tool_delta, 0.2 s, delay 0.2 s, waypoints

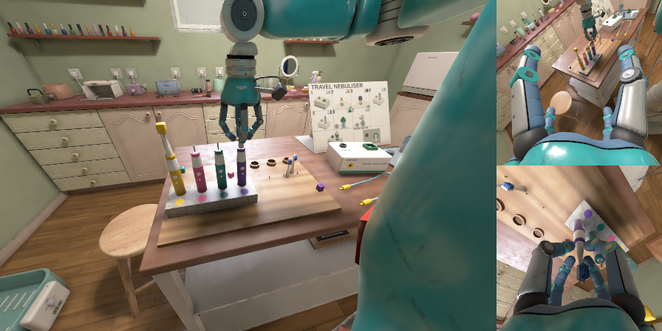R -17 157 374, -2 100 0, -98 -2 -20, 22, tips 0 -18 123, 18 0 123, 0 18 123, -18 0 123. L -356 -71 -8, 49 40 78, 86 -40 -33, 126, tips 0 73 123, 73 0 123, 0 -73 123, -73 0 123. Base. Head -49 33. Camera 349, 0 55 84, 100 0 0

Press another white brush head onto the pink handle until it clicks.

R499500461500500500501t500500500i500500500m500500500r500500500 L500500499 B499500499 E501500
